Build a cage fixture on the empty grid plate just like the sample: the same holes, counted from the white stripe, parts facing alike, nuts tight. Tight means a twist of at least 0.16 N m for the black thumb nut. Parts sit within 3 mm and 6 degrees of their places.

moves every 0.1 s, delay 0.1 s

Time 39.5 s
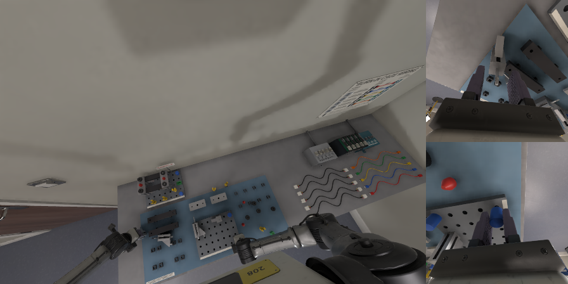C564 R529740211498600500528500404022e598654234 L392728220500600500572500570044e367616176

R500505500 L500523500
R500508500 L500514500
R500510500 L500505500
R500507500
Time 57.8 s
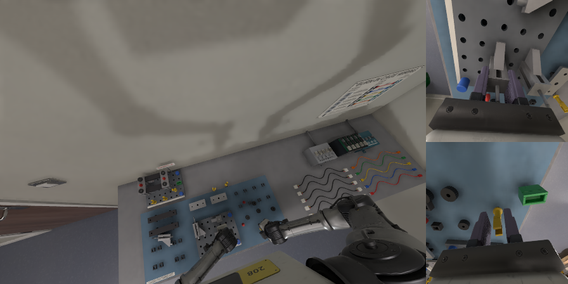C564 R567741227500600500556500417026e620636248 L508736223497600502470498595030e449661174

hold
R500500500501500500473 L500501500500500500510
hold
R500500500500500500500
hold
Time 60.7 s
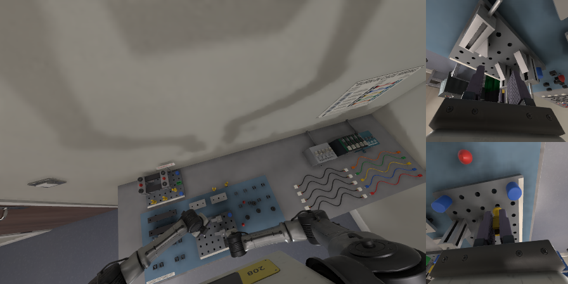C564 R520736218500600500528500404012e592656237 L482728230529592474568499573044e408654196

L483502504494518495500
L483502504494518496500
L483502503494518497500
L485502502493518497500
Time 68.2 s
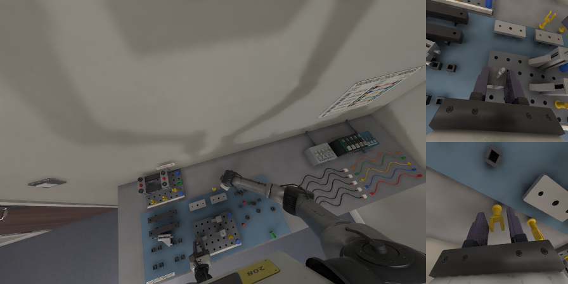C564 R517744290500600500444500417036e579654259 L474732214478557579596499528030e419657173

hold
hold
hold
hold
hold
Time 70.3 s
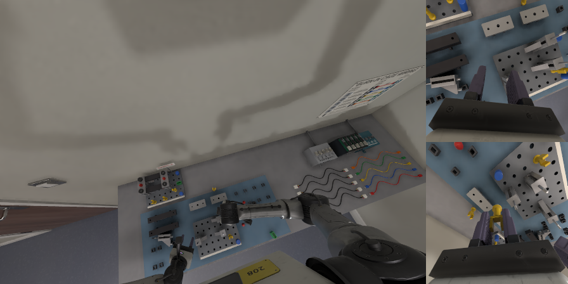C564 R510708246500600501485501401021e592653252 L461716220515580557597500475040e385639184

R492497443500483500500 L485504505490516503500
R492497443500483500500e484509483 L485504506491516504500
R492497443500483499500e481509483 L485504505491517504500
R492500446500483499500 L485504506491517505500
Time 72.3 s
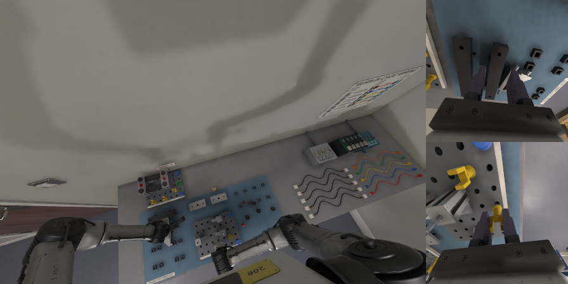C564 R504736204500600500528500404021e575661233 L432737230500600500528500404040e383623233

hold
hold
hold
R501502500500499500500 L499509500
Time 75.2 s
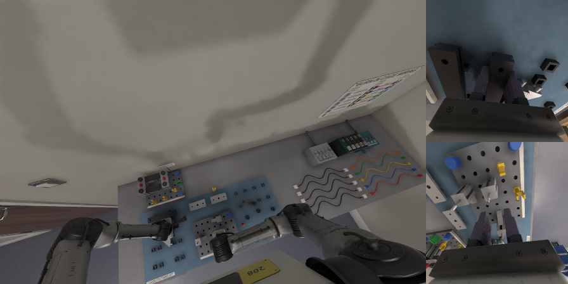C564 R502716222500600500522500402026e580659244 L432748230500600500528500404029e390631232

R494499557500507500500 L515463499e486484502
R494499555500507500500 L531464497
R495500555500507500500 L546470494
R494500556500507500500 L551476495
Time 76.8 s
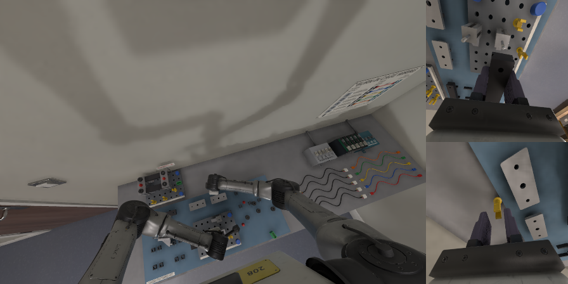C564 R496735283501600500496500400026e567653266 L498712221500600500528500404029e425643244

L500512500
L500505500
hold
hold
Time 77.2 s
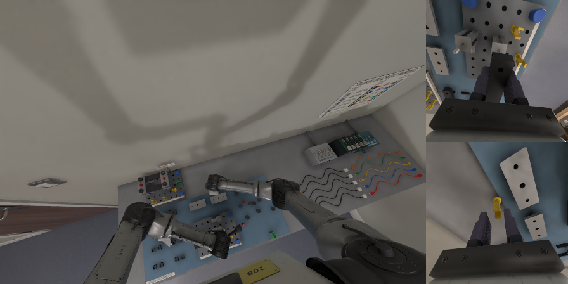C564 R496735283500600500497500400026e567653266 L501718221500600500528500404029e427644243

hold
R500509499500501500500 L499501501
R500517499 L499502501
R500521499 L498503500
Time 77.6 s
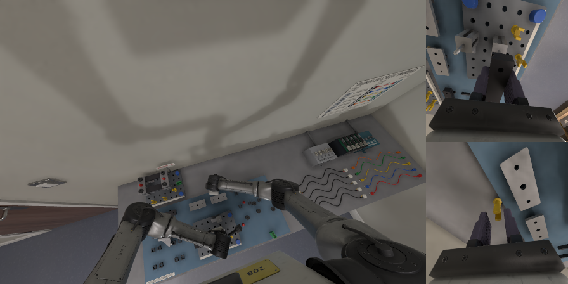C564 R496738283501600500496500400026e567654265 L501718221500600500528500404029e427644243

R500518500500500501500 L499503500
R500511500 L500504501
L501505500
L500508500
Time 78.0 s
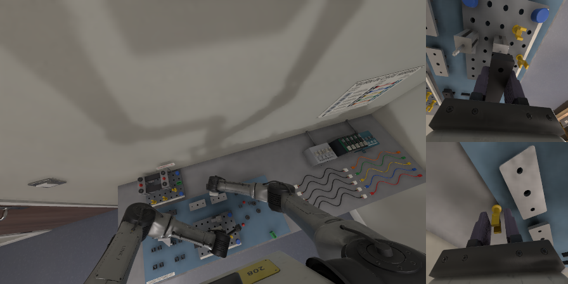C564 R496744282500600500496500400026e563655263 L501720221500600500528500404029e427645243

L500512500
L500514500
L500515499
L500516500
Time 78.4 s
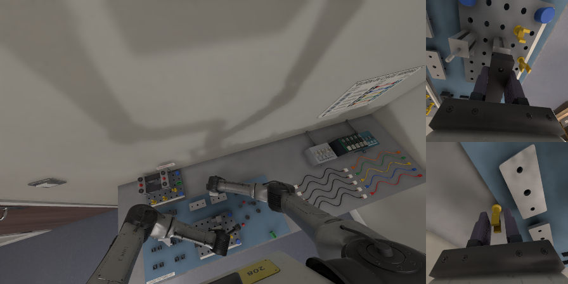C564 R496744282500600500496500400026e563655263 L501725221499600499528500404030e429646242

R500500500 L499514499
L500508500
hold
hold
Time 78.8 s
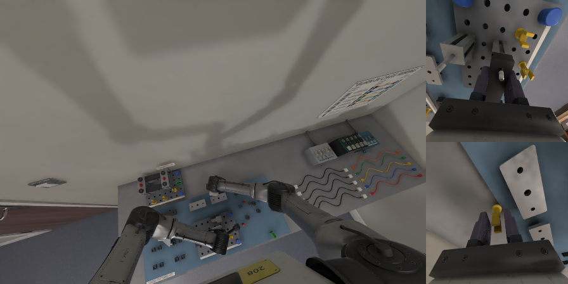C564 R496744283500600500496500400026e563655263 L501730221501600500528500404029e430647240

R500500500500500500474 L499501500500500501511
hold
hold
hold
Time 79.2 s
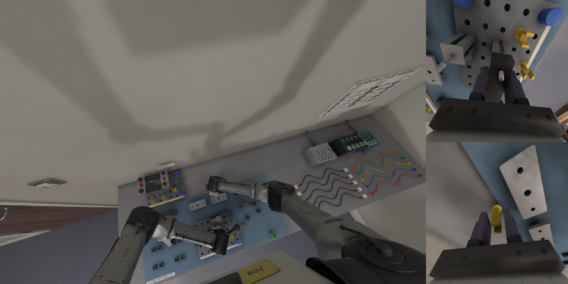C564 R496744283500600500496500400021e563655263 L501730221500600500528500404035e430647240

hold
hold
R500497500 L500497500
R500484500 L500485500
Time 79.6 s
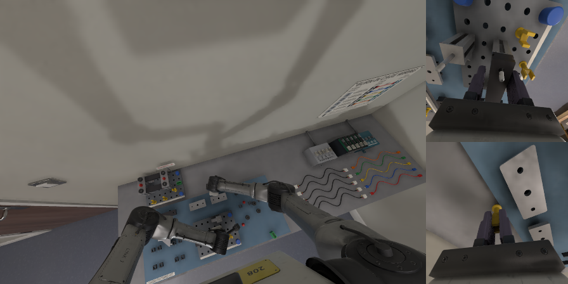C564 R496744283500600500496500400012e563655263 L501730221500600500528500404040e430647240

R500469500e517494510 L499472500500500500503
R500454501 L494461501500500498500
R500447499 L486461500500501496500e472487507
R498448493500502500500 L472476499502502491500
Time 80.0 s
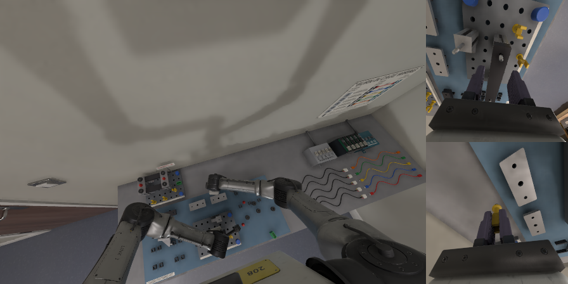C564 R496729283499600500496500400012e569653267 L500717221502600500528500404043e426644243

R498455485500505499500 L459493497503502486500
R496471473500512499500 L450504496503503484500
R495485462500517500500 L449507496503503483500
R496495454499519500500 L450508495502503483500
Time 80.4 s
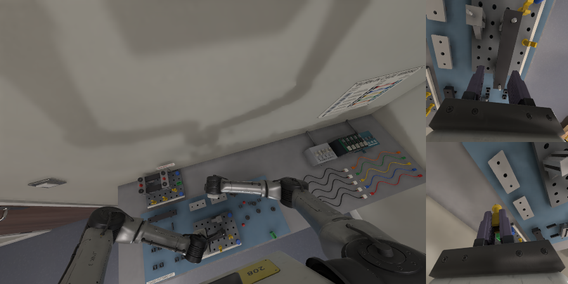C564 R495713275500600501484501401012e575652267 L483715221521598504524498403043e405637240

R495497453499520500500 L449508496502503483500
R495498454500520500500 L449508498503503483500
R495498453500520500500 L449508496502503482500
R496498452500520500500 L450507495502504482500
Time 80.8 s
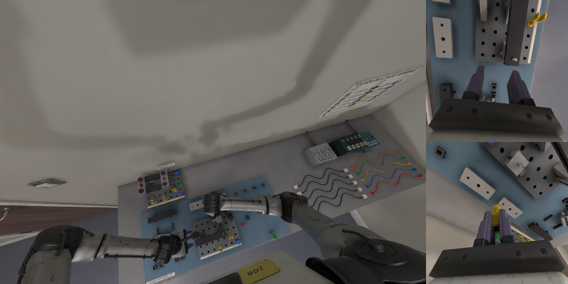C564 R493712258500600500460500408012e575657253 L464718220541591505520497402043e381626227

R495498453500520500500 L450507497502504482500
R495497453500520499500e495507462 L450507497501503483500
R495497453500519499500 L450507496501503483500e485492456
R495497455500519500500 L451506496501503482500e492499456
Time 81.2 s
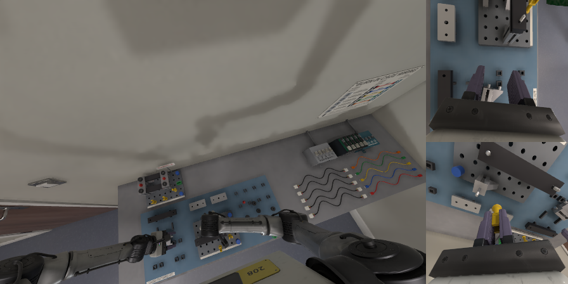C564 R491711236500600500433500426012e573661237 L441721218565576504513494401043e369617211

R495498453500519500500 L451509493500503483500e499506466
R496498453500520500500 L460519495500502486500e509518484
R496498454500520500500 L472530498500502490500e519530497
R496498455500519500500 L489534500e524533504
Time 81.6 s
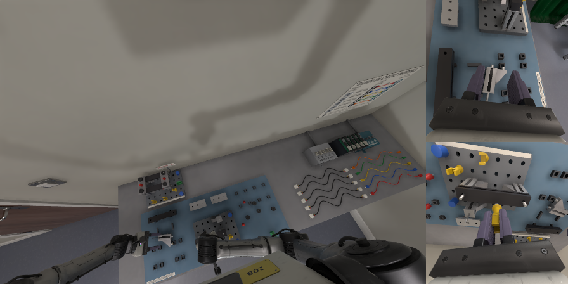C564 R489710217500600500415500448012e571662220 L422727216580560502508492401043e368619198

R496500457500518500500 L498531500e523528506
R496506466500515500500 L501519500500500500500
R498514477500510500500 L501508501
R499521489500505500500
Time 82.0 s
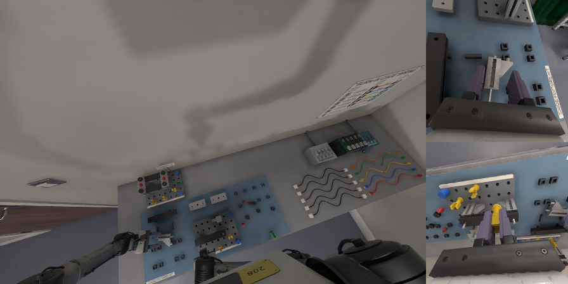C564 R487711201501600500405501469012e568660204 L420737216582557501507492401043e377631199

R500526495
R500528499
R500529500
R500529501
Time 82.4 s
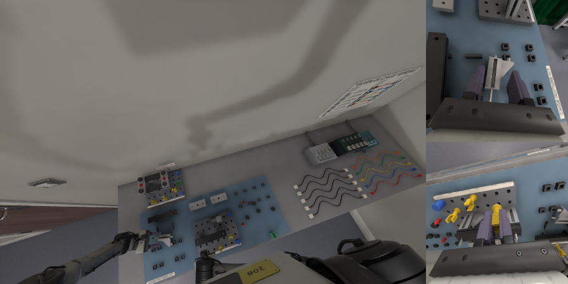C564 R487722199501600500404501472012e567660202 L420737216582558501507492401043e377631199

R500528500e494502507
R500525500
R500522500
R500513500
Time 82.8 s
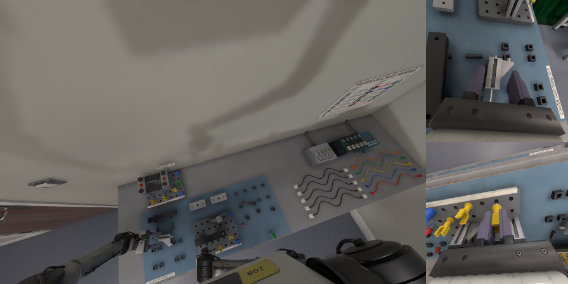C564 R487733199501600500404501472012e564660204 L420737216582558501507492401043e377631199

R500505500
hold
hold
hold
R501500501500500501500 L500509500501500500500
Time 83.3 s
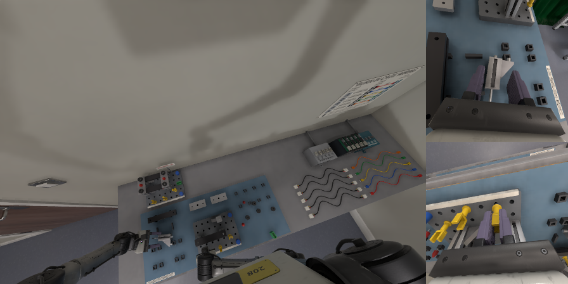C564 R487736199500600500404500472012e563660204 L420737216582558501507492401043e377631199

R502501501 L500518500
R502502501 L502522500501500499500
R501503500 L501519500
R499504500 L499512500
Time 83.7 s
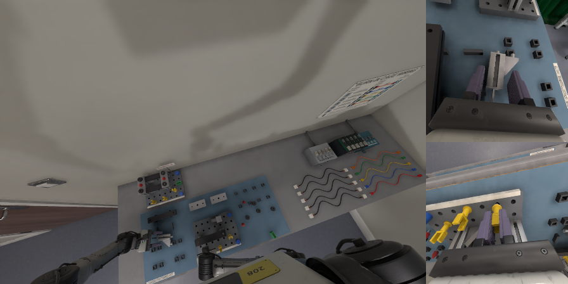C564 R487736199500600500404500472012e563660204 L420744216582557502507493400043e382637200

R499505500
R499508500
R500510500
R500507500
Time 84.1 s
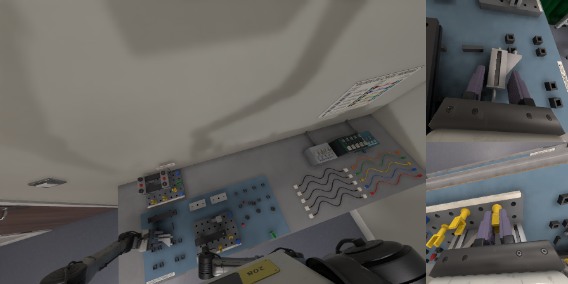C564 R487739199500600500404500472012e562660205 L420746216582557502507493400043e386640200

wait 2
R500501500500500500510 L500500500500500500460
L500500500500500500460
L500500500500500500460
hold
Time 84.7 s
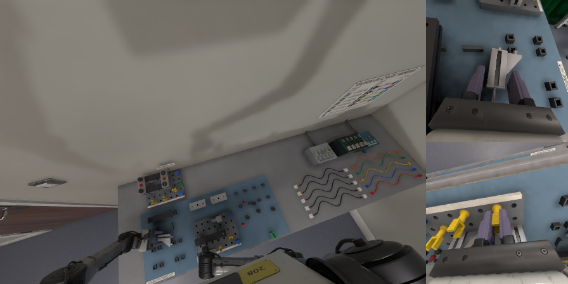C564 R487740199500600500404500472013e562661205 L420746216582557502507493400043e386640200

hold
L500500500500500500465
hold
hold
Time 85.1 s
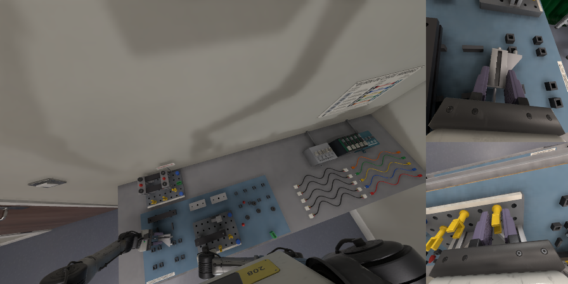C564 R487740199500600500404500472022e562661205 L420746216582557502507493400030e386640200

R501492500 L500492500
R502477500 L501477501
R511470502500499500510 L503468503500498502500
R528475507500497500500e537498506 L507472504499493506500
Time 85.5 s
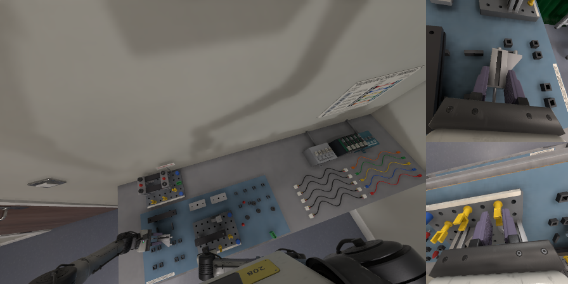C564 R488734199499600500404499472022e564660204 L420740216582558502507494400030e381636199

R546485510500496500500e548496512 L512481506499489509500
R554495512500495500500e551492514 L513489507498487511500
R555502511500495500500e550489514 L511494507497486512500
R556504513500495499500e549487516 L511496506497485513500
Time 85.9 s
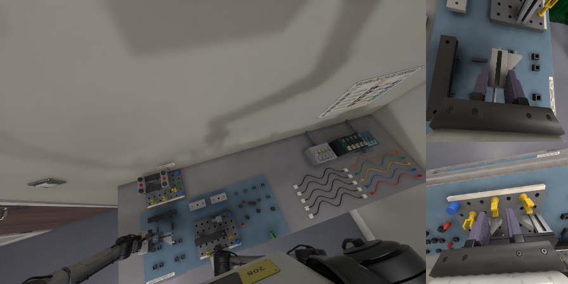C564 R506729203499600500406499466032e581658207 L425733219571569513523494403030e372625195

R556504512500495499500e547484516 L513497506496485513500
R555503512500496500500e545481517 L513497506495485512500
R555504512500496500500e544479517 L512497507495485512500
R555503512500495500500e542478517 L513497507494486511500
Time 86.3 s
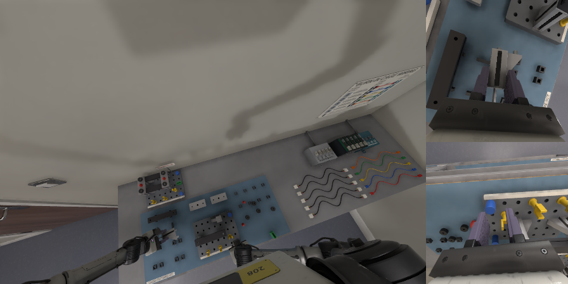C564 R529731208500600500408499460032e601652214 L430732221554582522545494411030e370623193

R555503512500495500500e540476517 L513497506493486511500
R555503513500495500500e537474518 L513497506493486511500e505507503
R555504512500496500500e533473517 L513497505493485511500e507509502
R555503511500496500500e531472517 L513497504492485510500e509510506
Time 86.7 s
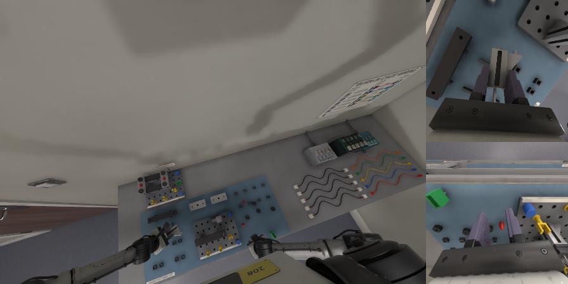C564 R552732213500600500411500454032e618642221 L435731224535591522563495423030e371624195

R555503512501495499500e528472516 L513497506491485510500e509511510
R554503513501495499500 L513496506490486509500
R546508510500496500500 L513496504490486509500
R532516507 L514496504489485508500
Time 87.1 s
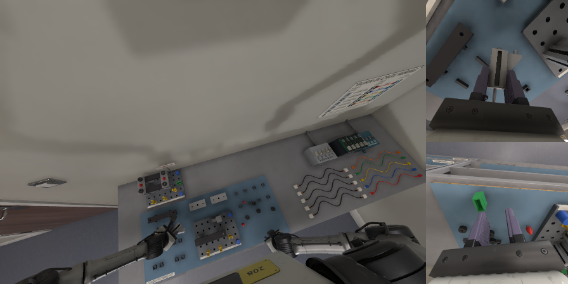C564 R572733217500600501414501449032e630630227 L440730226519597517577496436030e375629199

R516517504500499500500 L514496504489485508500
R505510501 L513496504489486507500
L514496504488486506500
R500500500 L514496504488485506500
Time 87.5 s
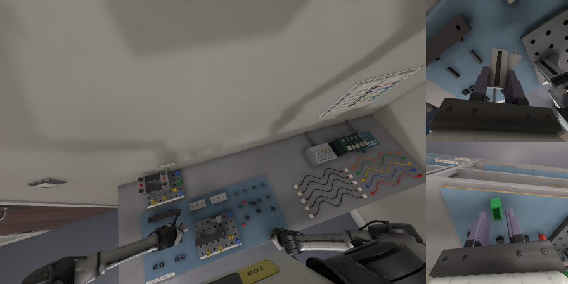C564 R581738219500600500415500447032e631629229 L446728227504600502590497457030e380634204

L515495504488485505500
L515495503487486504500
L515495504487486504500
L515496504487485503500
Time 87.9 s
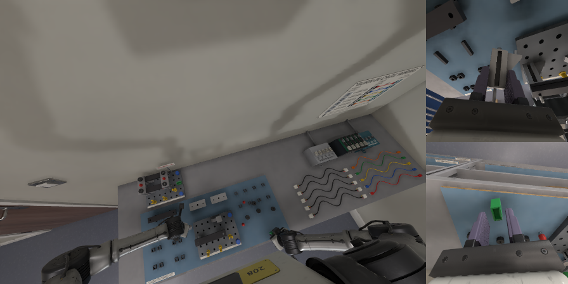C564 R581738219500600500415500447032e631629229 L452726229499599484597497478030e387638210

L516495503487485502500
L516495503486485501500
L516495504486486501500
L516496504487486500500
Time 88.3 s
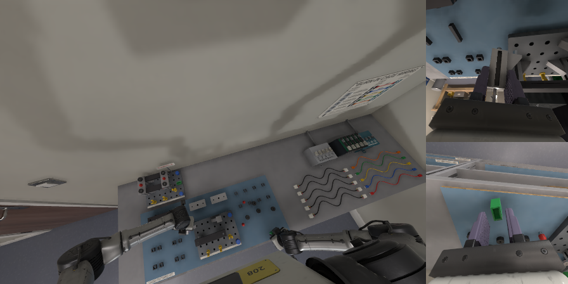C564 R581738219500600500415500447032e631629229 L459724230501594465600498500030e393642215

L516497503487485499500
L514498502487485499500
L512502503489487499500
L511507503492491498500
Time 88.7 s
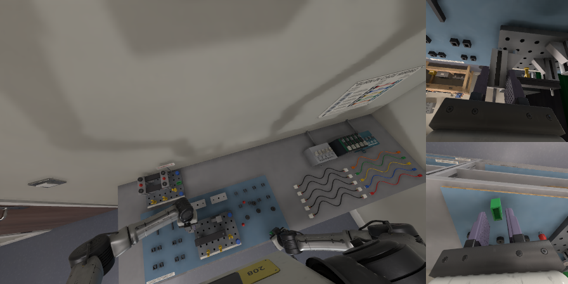C564 R581738219500600500415500447032e631629229 L465723231511585449598500521030e398645217

L509512502495494498500
L506517501
L503516501
L501509500
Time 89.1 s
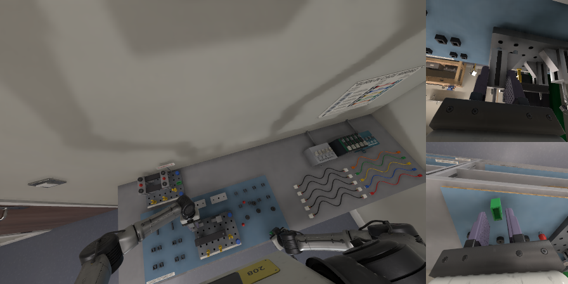C564 R581738219500600500415500447032e631629229 L468728232517582445596499528030e403648218

hold
hold
R500508500 L499502500
R500517500 L499505500
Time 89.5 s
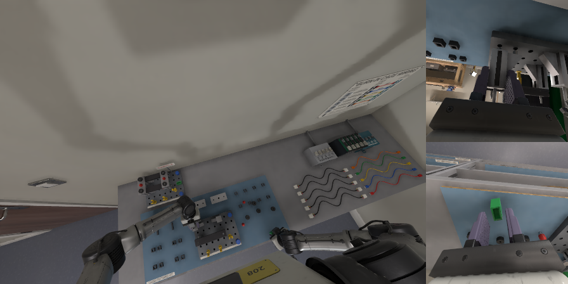C564 R581738219500600500415500447032e631629229 L468731232516582445596499528030e405648218

R499520500 L499506500
R500518500 L500506500
R501511500 L500508500
L500510500
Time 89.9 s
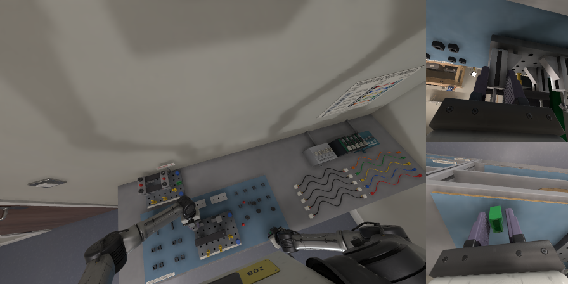C564 R581746219500600500415500447032e628633227 L468733232517582445596499528030e406649218

L500507500
hold
hold
R500500500500500500468 L499502500500500500510
hold
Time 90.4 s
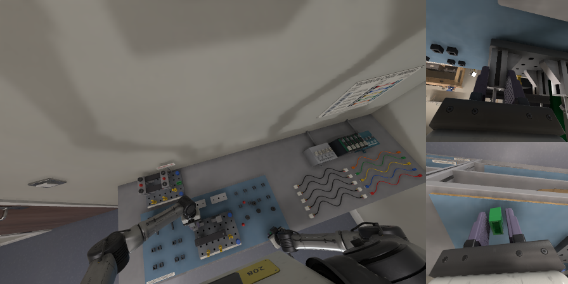C564 R581747219500600500415500447032e627633227 L468735232517582445596499528030e407650218

hold
hold
hold
hold
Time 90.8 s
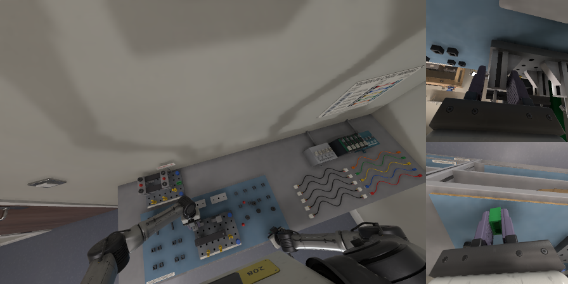C564 R581747219500600500415500447017e627633227 L468736232517582445596499528040e408650218

R498492500 L500490501
R494478501 L500475501
R488473502500495500500 L497464501501499501504
R483480503500487500500e502497513 L492461501501496501500
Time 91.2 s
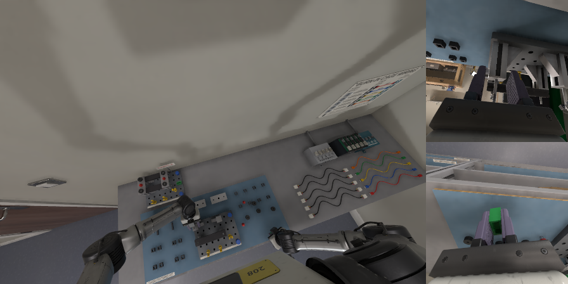C564 R579741219500600500416500447017e629631227 L468729232517582445596499528040e405648218

R476490503500482500500 L487469502503491501500
R471496505500480500500 L483485504505486502500
R469498504499480500500 L482498504506482503500
R469499504499480500500 L480504504506480503500
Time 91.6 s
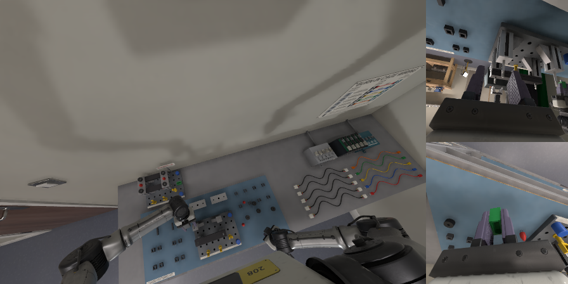C564 R569737221500600500432500427017e627633232 L463719233522585453591500542044e394643214

R469499505500480500500 L478506505506481504500
R469499505500480500500 L477506504506481504500
R469498505500480500500 L477507505506481505500
R469498505500480500500 L477507505505481505500
